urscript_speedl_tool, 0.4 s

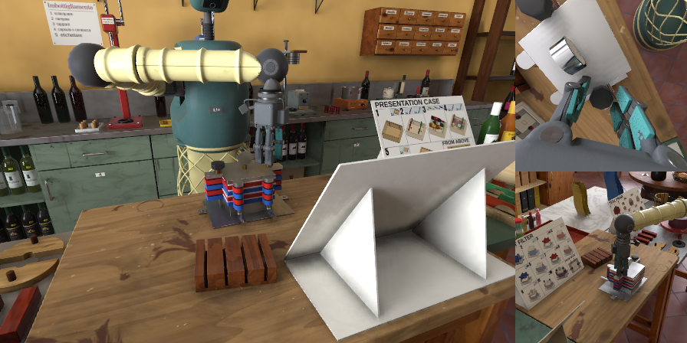R 31 245 753, -1 100 0, 49 0 87, 46. Base. Camera 388, 0 36 93, 100 0 0

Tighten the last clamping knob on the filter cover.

speedl(in_tool([0.002, -0.003, 0.001, 0.00, 0.00, -0.20]), a=5)
rq_move(255)
set_base([0.000, 0.000, 0.000])
